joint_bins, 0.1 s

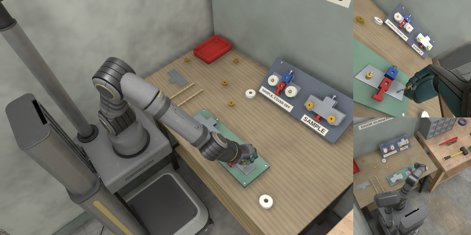R joints 82 19 18 115 48 30 -91, 312 -347 72, 0 0 -100, 97 -26 0, 4, tips 13 30 104, 18 47 105, 4 47 104. Torso joints 543. Base. Camera -17 -661 891, 25 59 -77, 80 -57 -17

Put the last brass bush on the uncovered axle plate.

128 128 128 128 128 128 128 0 128 128 128 128 128 128 128 128 128 128 128 128 128
